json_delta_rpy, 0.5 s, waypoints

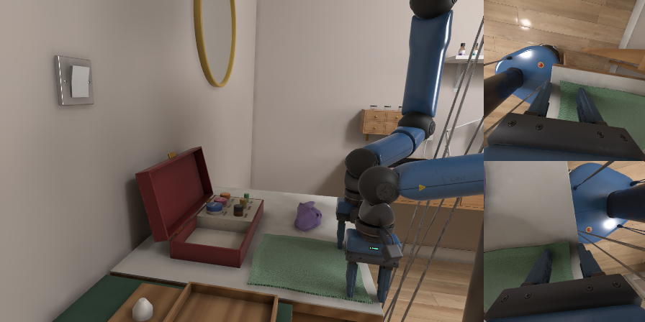R 260 24 15, 1 -1 -100, -100 1 -1, 50. L 256 231 15, 1 0 -100, 100 -1 1, 49. Base. Camera 388 846 404, 21 -96 -21, -98 -22 3

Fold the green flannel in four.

{"right": {"position": {"x": 0.2, "y": -0.5, "z": -2.3}, "rotation": {"roll": 0.2, "pitch": 0.5, "yaw": -0.1}, "grip": 0.10}, "left": {"position": {"x": 0.0, "y": -0.2, "z": -2.2}, "rotation": {"roll": -0.3, "pitch": 0.3, "yaw": 0.0}, "grip": 0.09}}
